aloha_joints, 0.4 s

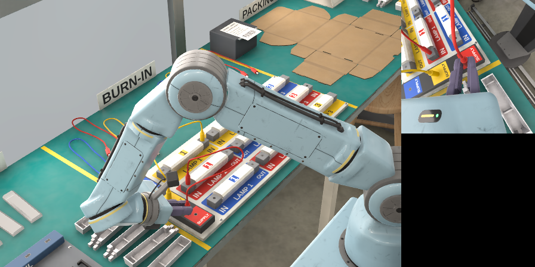R joints -30 56 10 96 -69 109 -44, 437 165 870, -31 -83 -47, -94 35 0, 10. Torso joints 517. Base. Camera -180 797 1750, 53 -59 -61, -77 -64 -4
[-0.527, 0.974, 0.168, 1.682, -1.197, 1.901, -0.773, 0.14, 0.517, 0.000, 0.000, 0.000]

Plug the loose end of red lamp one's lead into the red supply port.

[-0.504, 0.972, 0.164, 1.730, -1.196, 1.853, -0.738, 0.00, 0.517, 0.000, 0.000, 0.000]
